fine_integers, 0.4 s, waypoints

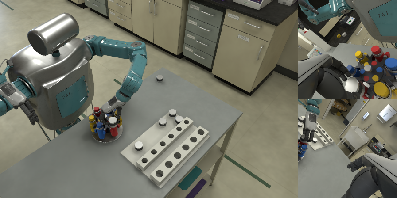R 300 -314 321, 0 0 -100, 100 -1 0, 96, tips 15 -12 123, 21 106 124, 4 106 125. L 477 -45 149, 1 1 -100, 52 86 1, 41, tips 16 -18 124, 21 -75 126, 4 -75 125. Base. Camera 1035 -568 1016, -40 59 -70, 83 56 1
29972,-31393,32137,22304,22091,-8,9600,1501,-1206,12306,2122,10567,12424,404,10635,12532,47661,-4497,14887,8422,30198,128,4140,1567,-1844,12449,2079,-7516,12568,407,-7452,12546,0,0,0

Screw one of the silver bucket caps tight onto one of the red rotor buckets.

29942,-31364,32179,22298,22083,-9,9600,1500,-1198,12309,2123,10560,12426,403,10630,12534,47616,-4634,15054,-4279,31070,-84,4149,1553,-1860,12448,2074,-7459,12565,411,-7397,12538,-2,-5,-1
